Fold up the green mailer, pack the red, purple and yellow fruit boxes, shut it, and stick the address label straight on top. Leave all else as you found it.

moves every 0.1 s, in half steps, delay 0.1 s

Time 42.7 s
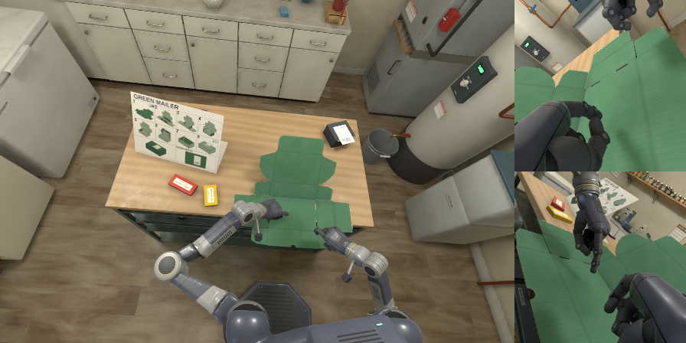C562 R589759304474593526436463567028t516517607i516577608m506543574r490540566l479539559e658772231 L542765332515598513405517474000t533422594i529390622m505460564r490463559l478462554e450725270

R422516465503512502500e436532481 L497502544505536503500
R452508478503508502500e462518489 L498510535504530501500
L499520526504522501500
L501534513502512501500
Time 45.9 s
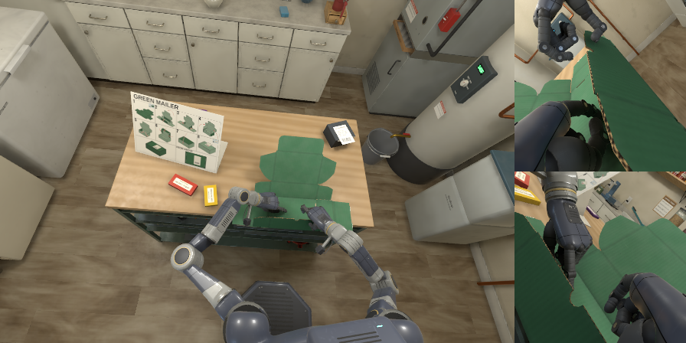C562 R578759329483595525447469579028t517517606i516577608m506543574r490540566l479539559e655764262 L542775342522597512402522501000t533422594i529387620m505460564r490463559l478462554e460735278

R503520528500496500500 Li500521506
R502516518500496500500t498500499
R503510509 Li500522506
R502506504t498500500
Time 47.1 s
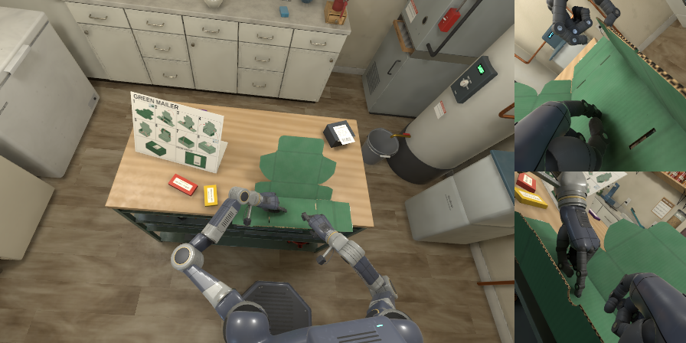C562 R578758317483595526448469579028t514517606i516577608m506543574r490540566l479539559e655767257 L543775342522597512402522501000t533422594i529389621m505460564r490463559l478462554e460735278

R536486457t501500500
R563460470500498500500t501500500
R586462483t501500500 Li500525506
R598478491498498499500
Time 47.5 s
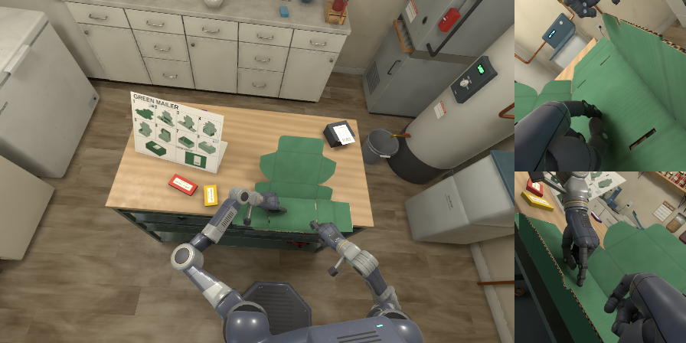C562 R588754309482595526446468578028t516517607i516577608m506543574r490540566l479539559e658769248 L543775342522597512403522501000t533422594i529389621m505460564r490463559l478462554e460735278

R601490500498496499500e531492439
R597496507498492499500e528488447
R587502517496480495500e529480471
R579510529494470494500e533470498 Li500525505
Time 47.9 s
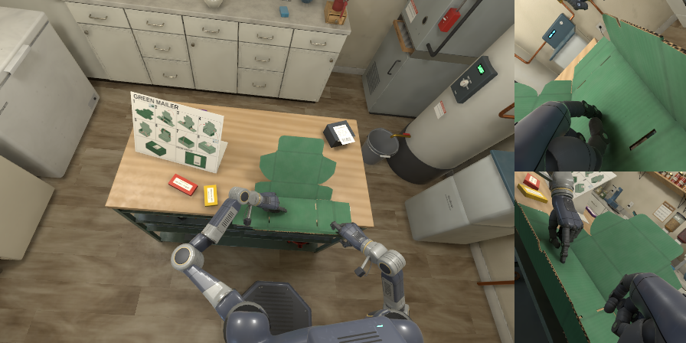C562 R610752309482595524442470575028t516517607i516577608m506543574r490540566l479539559e664767235 L543774342522597512403522501000t533422594i529390621m505460564r490463559l478462554e460735278

R576514534494466494500
R573514535494466494500 Li499525505
R572512536496466492500
R572512536496464492500
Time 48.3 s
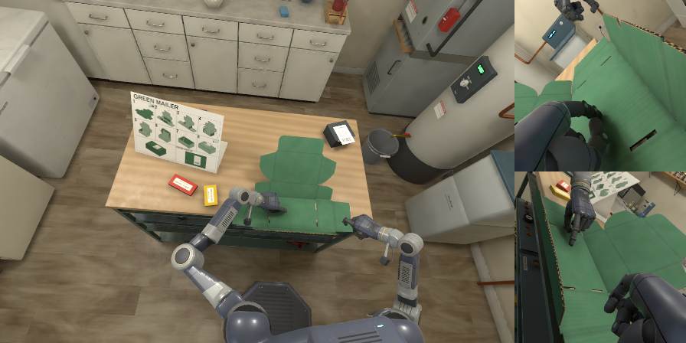C562 R627755316481597515423476559028t516517607i516577608m506543574r490540566l479539559e671760237 L543774342522597512403522501000t533422594i529390621m505460564r490463559l478462554e460735278

R570512535496464495500
R567512533496466495500
R543508522498480496500
R514504507499494497500
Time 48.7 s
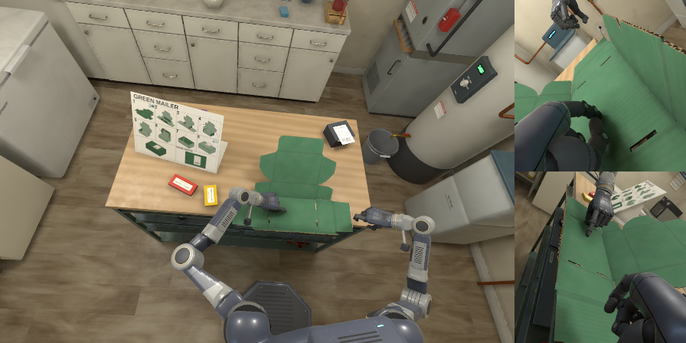C562 R642757323482598508410480538028t516517607i516577608m506543574r490540566l479539559e677751246 L543774342522597512403522501000t533422594i529390621m505460564r490463559l478462554e460735278

hold
R498500499
hold
Rt511505503i500507504m500500505r500500501
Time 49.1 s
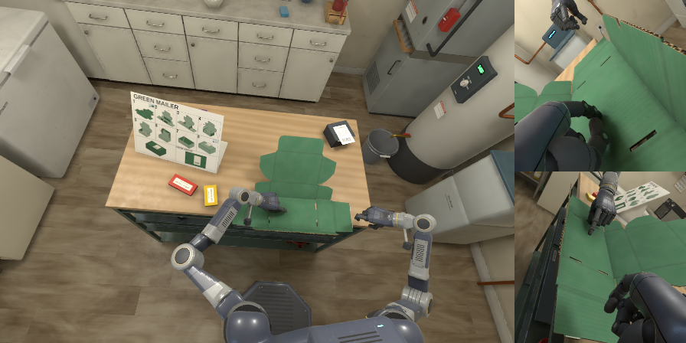C562 R642757324482598508409481537028t516517607i516577608m506543574r490540566l479539559e677750248 L543774342522597512403522501000t533422594i528390621m505460564r490463559l478462554e460735278

Rt536523502i501525508m499508528r500499513l500499503
Rt549543492i502551499m497548550r497523546l497505527 Li500524504
Rt540559476i507553487m498593532r492573548l489537544
Rt511561467i508534485m499594500r493603513l476571528
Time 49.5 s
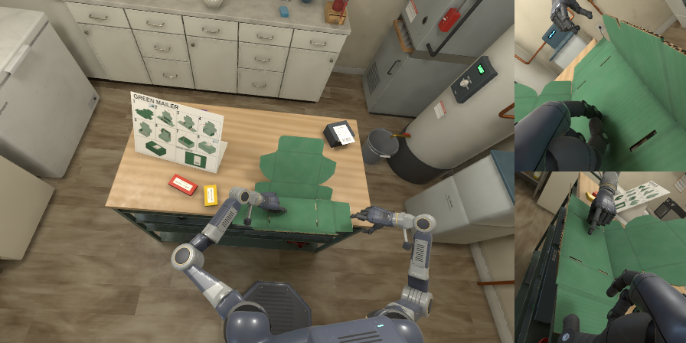C562 R642758324482598508409481537032t561547606i517618613m504570620r489548601l481542578e677750247 L543774342522597512403522501000t533422594i529390621m505460564r490463559l478462554e460735278

Rt489547473i508515489r496575489l484575497 Li500525505
Rt487524486i505506494m501516490l494542486
Rt492506499i503500500m501498502r501503497l501511492
Rt494494510i503492508m500459518r501479513l502499501
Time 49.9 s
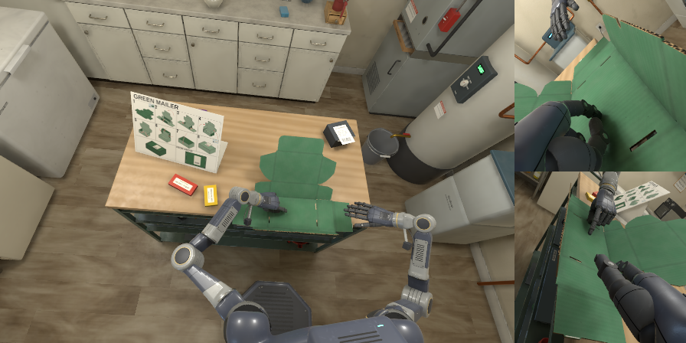C562 R642757324482598508409481537027t560602575i526642598m504646609r483639604l459617591e677750247 L543774342522597512403522501000t533422594i529390621m505460564r490463559l478462554e460735278

Rt489486515i502478518m501410500r505425511l507464514 Li500526505
Rt480481515i502475518m501404455r507403472l515427496
Rt478484510m501442439r506428445l516428464
Rt486491503i500491505r502476447l504460452
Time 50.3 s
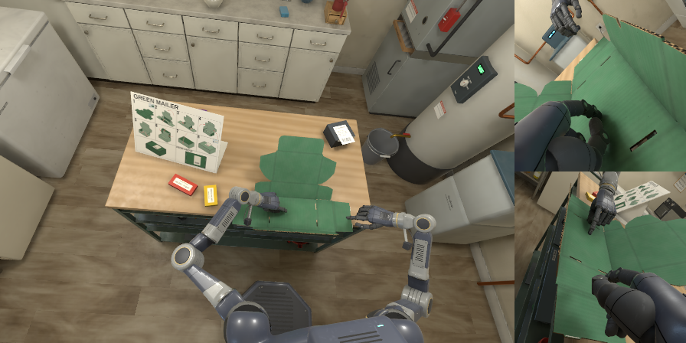C562 R642757324482598508409481537000t543586592i529619617m505543591r489546598l473558598e677750247 L543774342522597512403522501000t533422594i529390621m505460564r490463559l478462554e460735278

Rt494497501i500493503m500500486r500499475l505493468 Li500526506
Rt499497501m500500496l504501492
R498502506l502501497
R493516539t500498500r500500499e499488523
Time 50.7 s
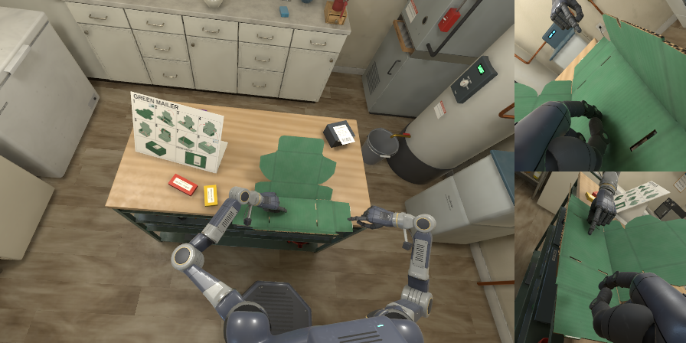C562 R642758324482598508409481537000t533579594i529610621m506540565r490538559l478537557e677750247 L543774342522597512403522501000t533422594i529390621m505460564r490463559l478462554e460735278

R488532576498502499500e493480550
R485540594500502500500e483482565
R486542596502500504500e474484567
R489542589505494511500
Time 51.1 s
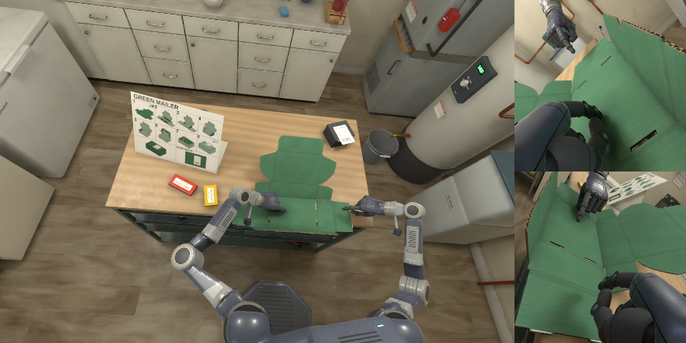C562 R640765340482598507410480538000t533578594i529610621m506540564r490538559l478538555e675747257 L543774342522597512403522501000t533422594i529390622m505460564r490463559l478462554e460735278

R492542581509488518500
R493538568510486521500 Li499525505
R490530554508488517500
R490526547507490514500
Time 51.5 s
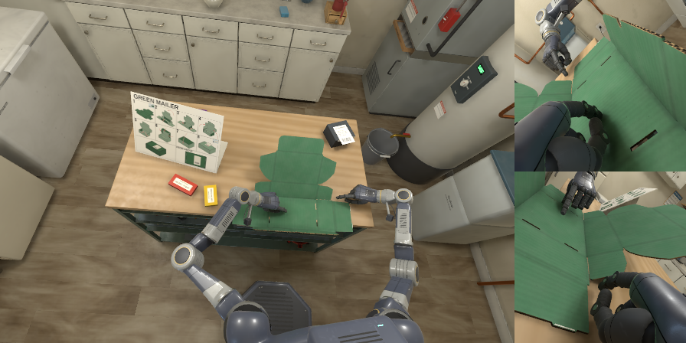C562 R638773357468594509410467529000t533578594i529610621m506540564r490538559l478538555e667743272 L543774342522597512403522501000t533422594i529390622m505460564r490463559l478462554e460735278

R482522538506492513500
R455510520
R441494499502498501500
R458476472502500501500
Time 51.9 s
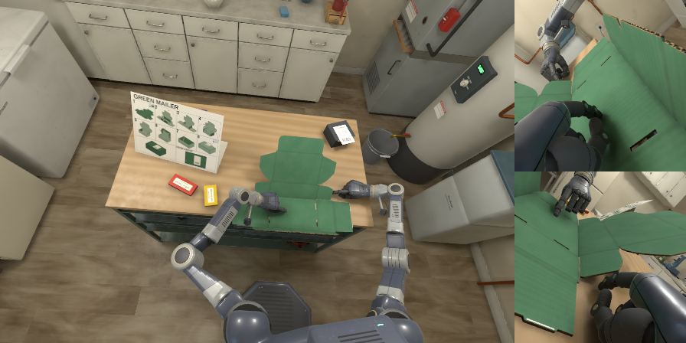C562 R630776363460591510412459523000t533578594i529610621m506540564r490538559l478538555e659739282 L543774342522597512403522501000t533422594i529390621m505460564r490463559l478462554e460735278

R477460456e532534449
R476456450499506497500i500501500
R468458450497512493500
R460462456494518487500
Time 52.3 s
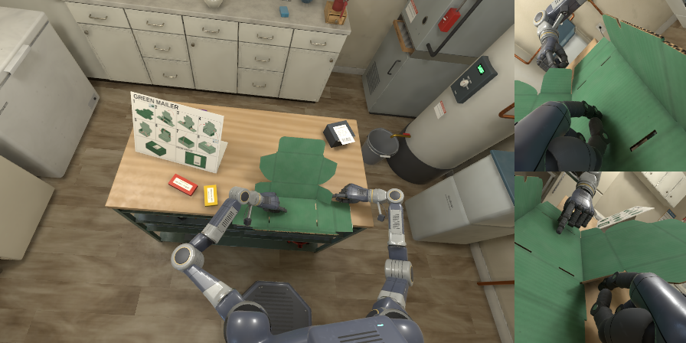C562 R624768354462592512412460526000t533578594i529609622m506540564r490538559l478538555e664747272 L543774342522597512403522501000t533422594i529390622m505460564r490463559l478462554e460735278

R452468461492522483500 Li499525504
R446474469492528483500
R446482476491530484500i501502499
R446490483490532486500e507494497
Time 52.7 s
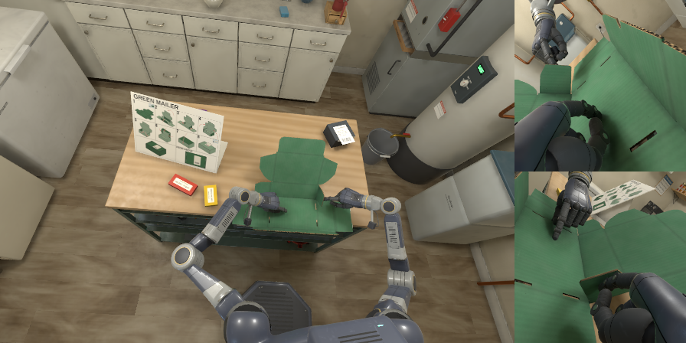C562 R615762346477596513415473545000t533578594i528609622m506540564r490538559l478538555e668751264 L543774342522597512403522501000t533422594i528391621m505460564r490463559l478462554e460735278

R446496490492534490500e503494502
R447502496496534495500e495502504 Li500525505
R450510500498536499500
R455516503498536499500
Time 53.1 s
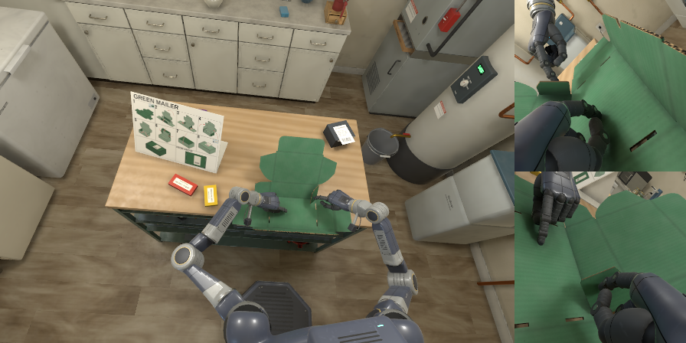C562 R604762344486598513428481567000t533578594i529610621m506540564r490538559l478538555e668751264 L543774342522597512403522501000t533422594i528390621m505460564r490463559l478462554e460735278

R461520505500536500500
R466520508500532500500i500502500
R471520507500528500500
R481516507500520500500i500501500
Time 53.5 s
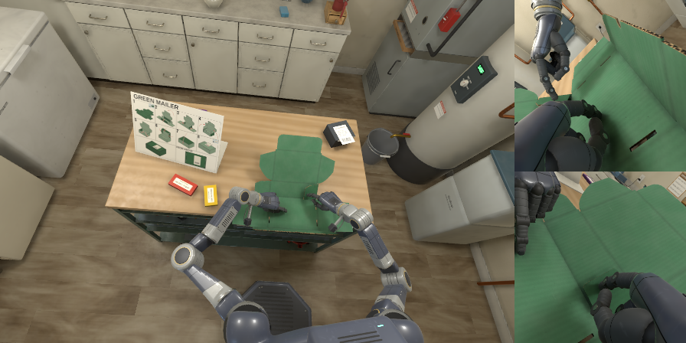C562 R596766346490598515447482583000t533578594i529611621m506540564r490538559l478538555e664754265 L543774342522597512403522501000t533422594i529390621m505460564r490463559l478462554e460735278

R489512505500512500500i501502499 Li500526506
R495506504
R502500501500496500500 Li500526506
R515488496500484500500
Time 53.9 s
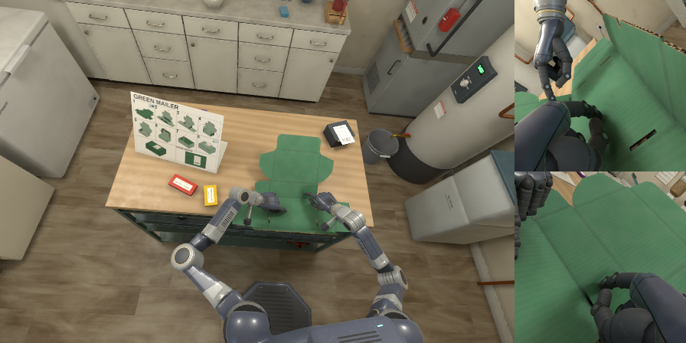C562 R594768346491598516453482586000t533578594i529613621m506540564r490538559l478538555e661756266 L543774342522597512403522501000t533422594i529390621m505460564r490463559l478462554e460735278

R528478490500472500500i500499500e530478491
R537474491500466500500
R541478493500464500500i499498501
R541484493500462500500i499497501
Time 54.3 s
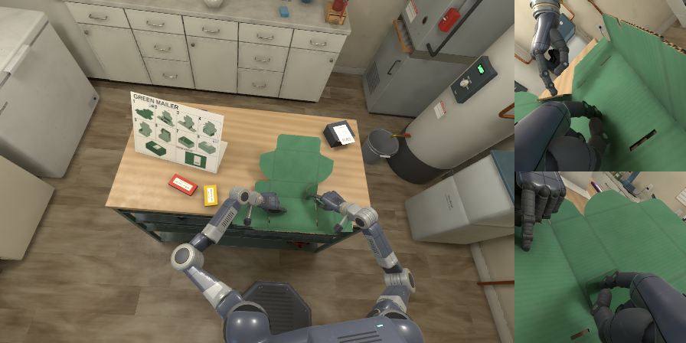C562 R600763345488598514436481575000t533578594i530612620m506540564r490538559l478538555e666752264 L543774342522597512403522501000t533422594i529390622m505460564r490463559l478462554e460735278

R543488497502462501500
R547494502502464504500i500499500
R550498507504466508500 Li500526505
R554504510508468513500
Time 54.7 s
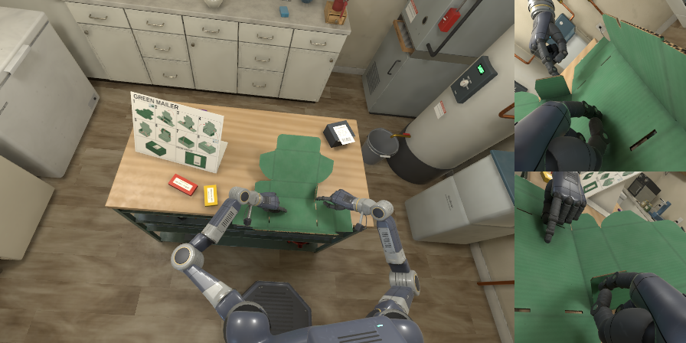C562 R610761345482598512419479554000t533578594i529610621m506540564r490538559l478538555e669749263 L543774342522597512403522501000t533422594i529390622m505460564r490463559l478462554e460735278

R555510508509470516500
R555512496506476513500
R553514475501486506500e512502479
R549516441498500496500e521514447 Li499525504
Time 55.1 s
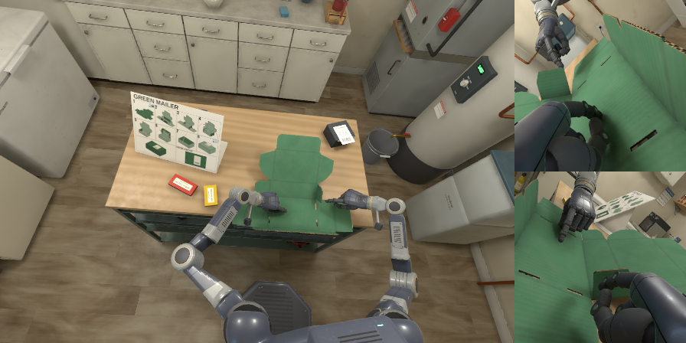C562 R622763345470595512412468536000t533578594i529610621m506540564r490538559l478538555e669751262 L543774342522597512403522501000t533422594i529390622m505460564r490463559l478462554e460735278

R541514429497508491500e520522434
R523506455497508493500
R504502486498502496500
Li500525505
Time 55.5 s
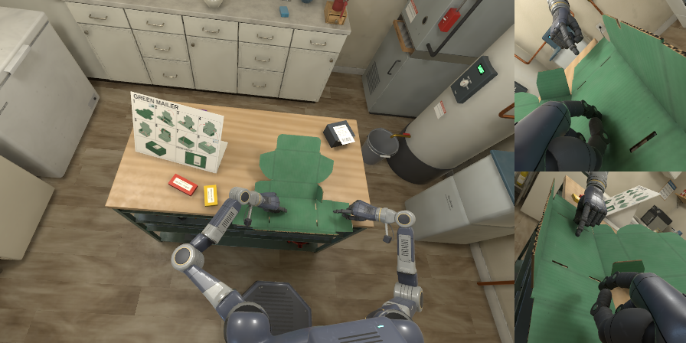C562 R629765333474596512413472539000t533578594i529610621m506540564r490538559l478538555e673754251 L543774342522597512403522501000t533422594i528391621m505460564r490463559l478462554e460735278

R498500503498500499500
R504502491498502499500
R524508453497508493500 Li500525505
R536514418495512489500
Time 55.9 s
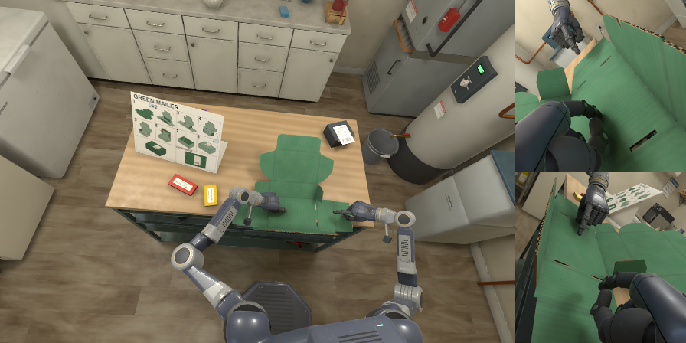C562 R630766332476596511412474540000t533578594i529610621m506540564r490538559l478538555e673754251 L543774342522597512403522501000t533422594i529390621m505460564r490463559l478462554e460735278

R527516402495516489500e492536408
R509516400496520492500e476542402
R492516403497522498500e456548403
R477514420498520499500
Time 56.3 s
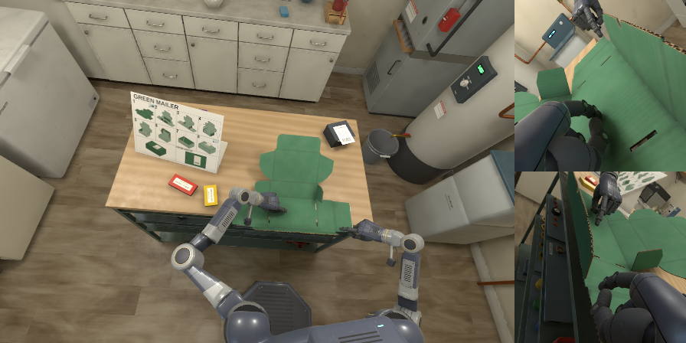C562 R635770310484598511418480553000t533578594i529610621m506540564r490538559l478538555e671762231 L543774342522597512403522501000t533422594i529390621m505460564r490463559l478462554e460735278

R451506458
R440496500 Li500525506
R460488538497494501500
R483480558497490501500
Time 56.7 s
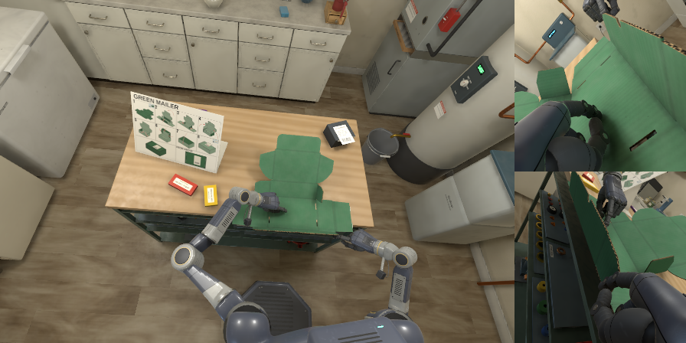C562 R626770304485598512421481558000t533578594i529610621m506540564r490538559l478538555e662769223 L543774342522597512402522501000t533422594i529390621m505460564r490463559l478462554e461735279

R485478565500488500500
R476478561500486500500
R460480553500488500500e522464568
R449482540501490498500 Li499525505
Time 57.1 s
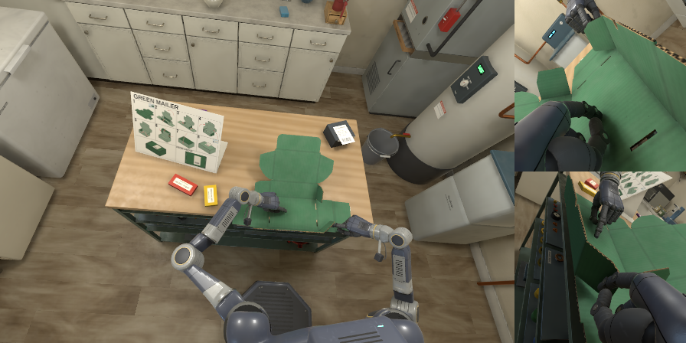C562 R621765318484598509415482550000t533578594i529608622m506540564r490538559l478538555e670761239 L543774342522597512403522501000t533422594i529390622m505460564r490463559l478462554e460735278

R440484525499492497500i499502500
R437484511497492493500
R441486499494486487500i500503499
R450488493493478481500
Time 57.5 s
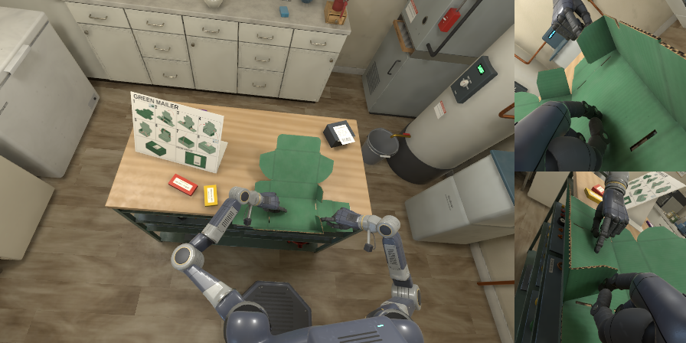C562 R609762322488599506411487544000t533578594i528609622m506540564r490538559l478538555e671755252 L543774342522597512403522501000t533422594i529390622m505460564r490463559l478462554e460735278

R460492492492474480500i501503499
R468494493493472481500i501502499
R474498495495468482500i501502499
R477500494497468483500i501502499e489462545 Li499525504
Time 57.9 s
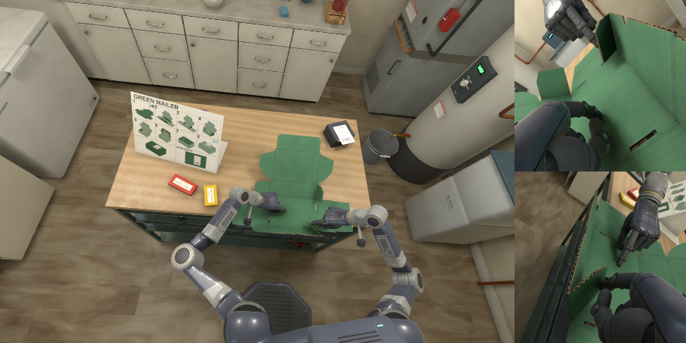C562 R601760320502600500403502525000t533578594i528610621m506540564r490538559l478538555e670746265 L543774342522597512403522501000t533422594i529390622m505460564r490463559l478462554e460735278

R479504491497468486500i501501499
R484506492498472489500
R489504495499484494500
R497502498i501500500
